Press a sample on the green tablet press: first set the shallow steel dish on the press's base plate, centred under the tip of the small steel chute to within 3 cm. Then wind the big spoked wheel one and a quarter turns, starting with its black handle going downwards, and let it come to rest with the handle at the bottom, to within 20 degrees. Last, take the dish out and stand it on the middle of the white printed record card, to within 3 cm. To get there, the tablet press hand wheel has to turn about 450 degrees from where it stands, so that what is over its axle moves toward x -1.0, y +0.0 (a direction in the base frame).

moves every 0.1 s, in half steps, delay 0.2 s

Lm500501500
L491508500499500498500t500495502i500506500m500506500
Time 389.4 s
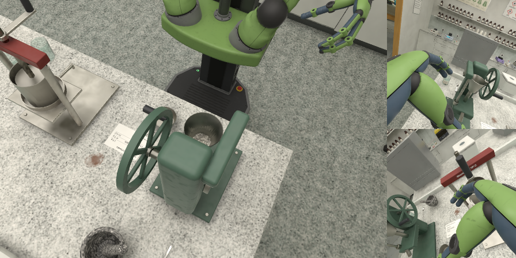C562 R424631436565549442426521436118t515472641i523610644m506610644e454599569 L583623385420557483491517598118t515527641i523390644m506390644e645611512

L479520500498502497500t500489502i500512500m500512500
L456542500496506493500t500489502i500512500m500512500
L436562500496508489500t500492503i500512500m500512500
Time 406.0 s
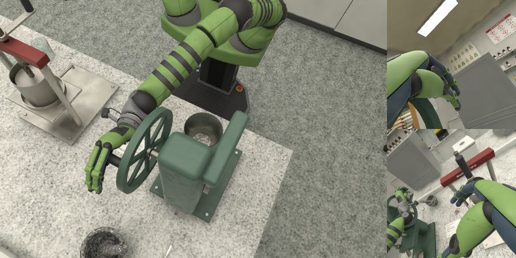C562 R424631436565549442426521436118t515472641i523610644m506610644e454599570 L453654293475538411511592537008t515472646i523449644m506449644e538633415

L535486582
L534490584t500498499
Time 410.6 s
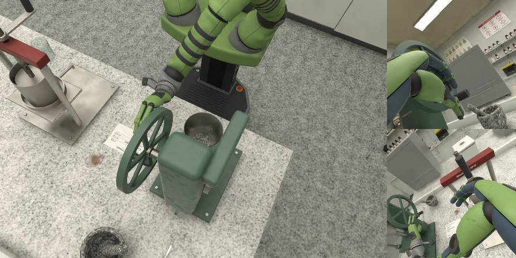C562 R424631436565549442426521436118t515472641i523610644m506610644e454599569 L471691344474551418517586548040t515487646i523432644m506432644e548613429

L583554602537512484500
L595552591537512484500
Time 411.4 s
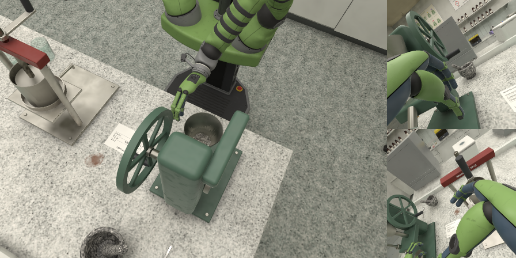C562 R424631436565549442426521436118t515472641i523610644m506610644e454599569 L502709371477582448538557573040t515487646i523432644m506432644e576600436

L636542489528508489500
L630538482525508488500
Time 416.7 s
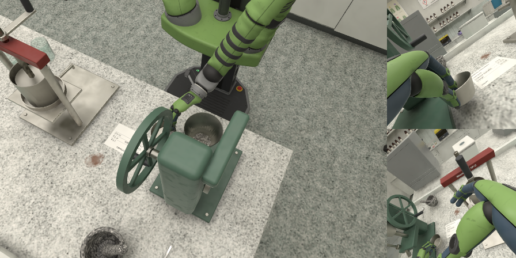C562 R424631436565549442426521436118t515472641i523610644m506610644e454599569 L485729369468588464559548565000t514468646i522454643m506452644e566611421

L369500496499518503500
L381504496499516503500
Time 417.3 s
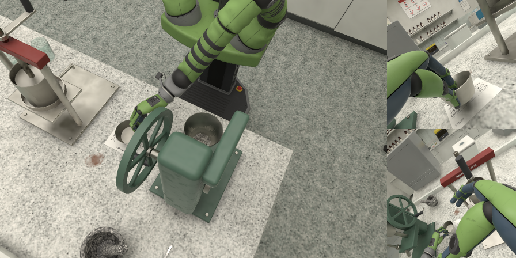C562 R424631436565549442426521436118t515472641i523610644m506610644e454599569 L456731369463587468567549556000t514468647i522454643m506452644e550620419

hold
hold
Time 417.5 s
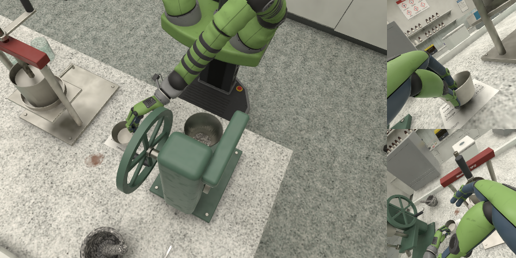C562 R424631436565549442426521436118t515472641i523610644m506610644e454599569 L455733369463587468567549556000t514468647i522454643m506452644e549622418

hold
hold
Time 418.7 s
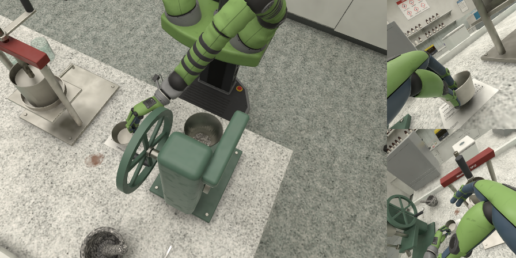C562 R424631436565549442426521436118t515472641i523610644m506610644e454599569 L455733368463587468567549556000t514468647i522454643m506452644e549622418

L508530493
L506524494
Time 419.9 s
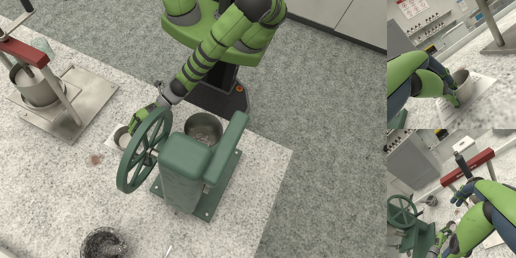C562 R424631436565549442426521436118t515472641i523610644m506610644e454599569 L456740367462587468567550556001t514468647i522453643m506451644e548626414

Lt500502500i499499499m500498499
Lt500502500i500499499m500498499
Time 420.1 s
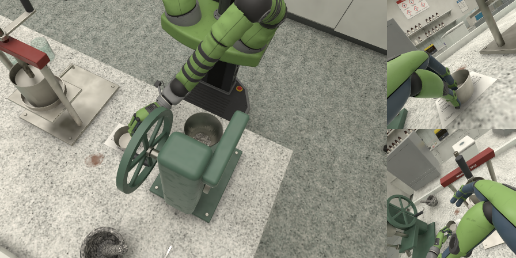C562 R424631436565549442426521436118t515472641i523610644m506610644e454599569 L456740367462587468567550556004t514469647i522451644m505449644e548626414

Lt500506501i500493500m500493500
Lt500514500i501484500m500488500
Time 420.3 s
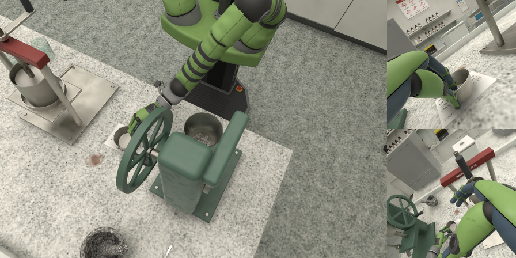C562 R424631436565549442426521436118t515472641i523610644m506610644e454599569 L456740367462587468567549556006t514470647i522451643m506448643e547626414

Lt501518499i501481500m500485500
Lt501511499i501488500
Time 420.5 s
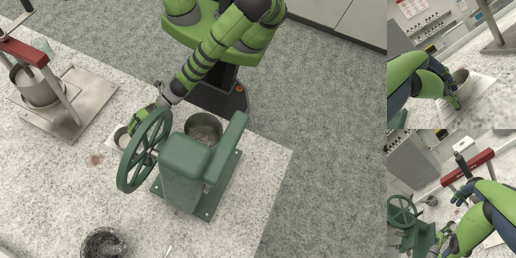C562 R424631436565549442426521436118t515472641i523610644m506610644e454599569 L456740367462587468567549556018t514476648i522444643m506442644e547626414

hold
hold
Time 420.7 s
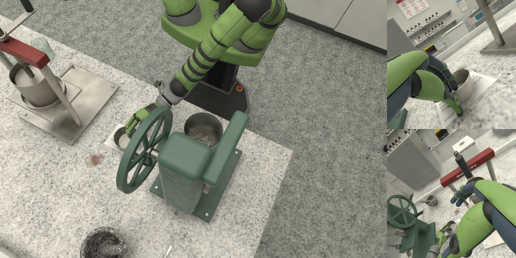C562 R424631436565549442426521436118t515472641i523610644m506610644e454599569 L456739367462587468567549556038t515485647i523432643m506433643e548626414

Lt500502499
Lt500503499
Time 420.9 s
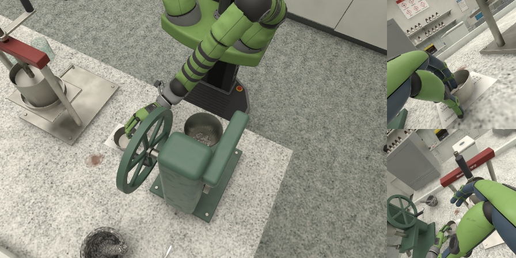C562 R424631436565549442426521436118t515472641i523610644m506610644e454599569 L456739367462587468567549556039t515485647i523432643m506431643e548626414

L503498501
L503496501
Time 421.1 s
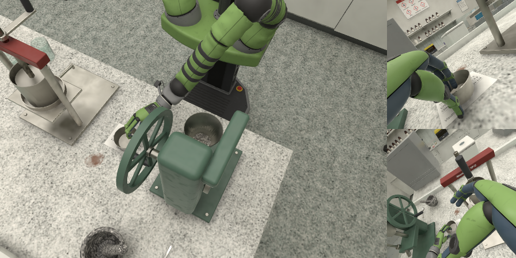C562 R424631436565549442426521436118t515472641i523610644m506610644e454599569 L456740367463587468567549556039t515486646i523432643m506431643e547626414

L504492502
L507478505502500499500t500503499m501500500
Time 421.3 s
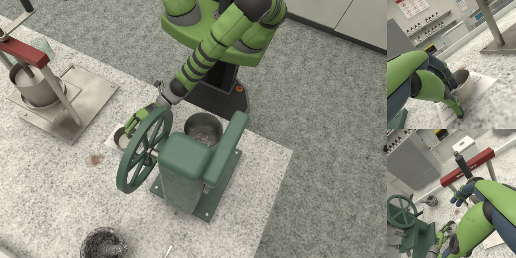C562 R424631436565549442426521436118t515472641i523610644m506610644e454599569 L456739367463587468567549556039t515486646i523432643m506431643e548626414

L513458511503500498500t500501500
L526436522506500494500
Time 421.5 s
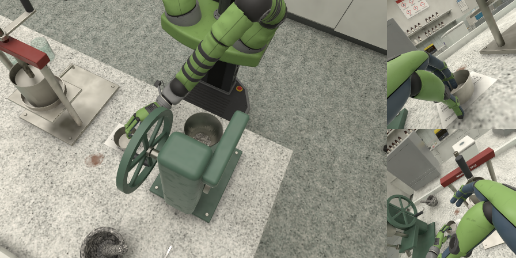C562 R424631436565549442426521436118t515472641i523610644m506610644e454599569 L456739367463587468567549556040t515486646i523432643m506431643e548625415

L543418535507500492500
L561410551509500488500
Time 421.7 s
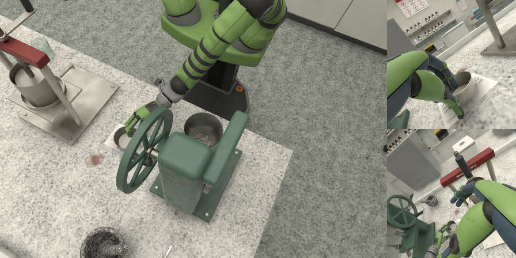C562 R424631436565549442426521436118t515472641i523610644m506610644e454599569 L458735368463588469567548557040t515487646i523432643m506431643e550622417

L574412562509500488500t500499500
L574422562510500490500
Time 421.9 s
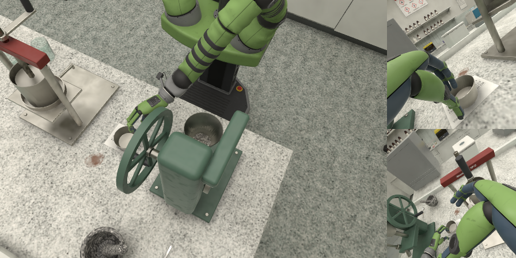C562 R424631436565549442426521436118t515472641i523610644m506610644e454599569 L462728372466589471569545557041t515487646i523432643m507431643e555615422

L565436553508500491500
L543458535
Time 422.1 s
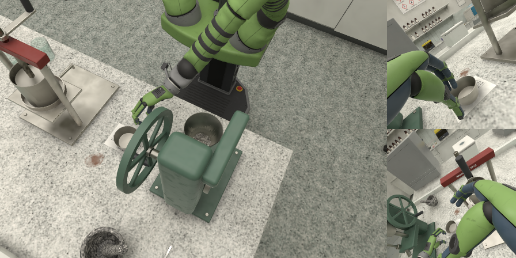C562 R424631436565549442426521436118t515472641i523610644m506610644e454599569 L468721377469591473570541559040t515487646i523432643m507431643e562608428

L524478518
L509492508
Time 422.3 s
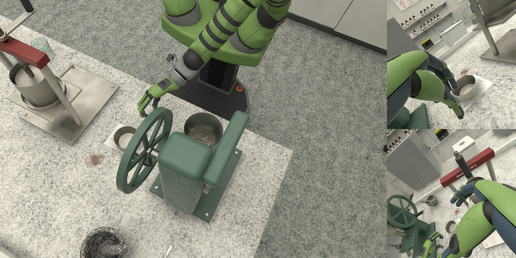C562 R424631436565549442426521436118t515472641i523610644m506610644e454599569 L472717381471592475571538559040t515486646i523432643m507431643e566604432

hold
hold
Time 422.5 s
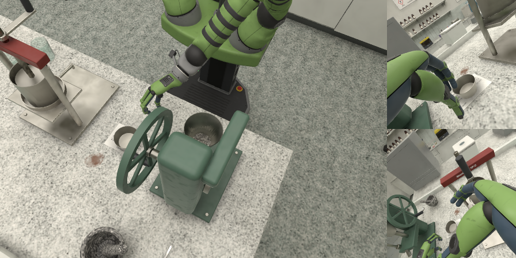C562 R424631436565549442426521436118t515472641i523610644m506610644e454599569 L473716382471593476571538560040t515486646i523432643m507431643e567603433

hold
L503498501
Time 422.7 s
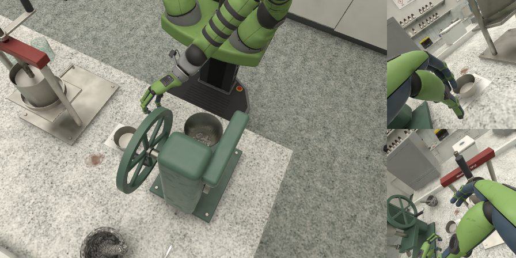C562 R424631436565549442426521436118t515472641i523610644m506610644e454599569 L473716382471593476571537560040t515486646i523432643m507431643e567603433

hold
hold
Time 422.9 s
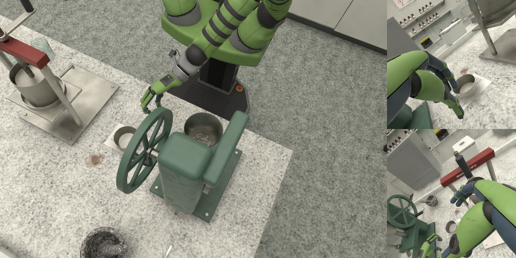C562 R424631436565549442426521436118t515472641i523610644m506610644e454599569 L473716382471593476571537560040t515486646i523432643m507431643e567603433

hold
hold
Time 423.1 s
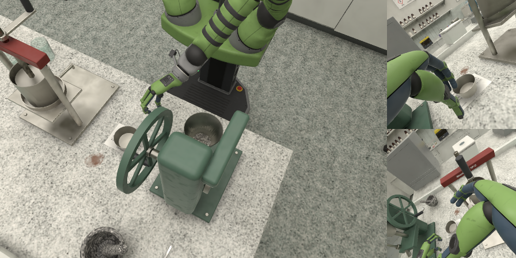C562 R424631436565549442426521436118t515472641i523610644m506610644e454599569 L473716382471593476571537560040t515486646i523432643m507431643e567603433

hold
hold
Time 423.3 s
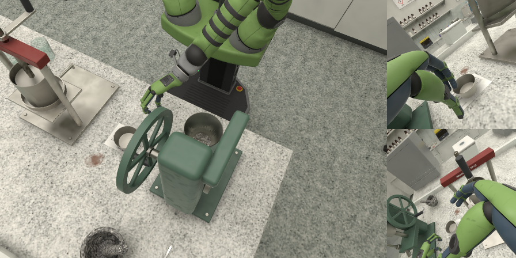C562 R424631436565549442426521436118t515472641i523610644m506610644e454599569 L473716382471593476571537560040t515486646i523432643m507431643e567603433

done
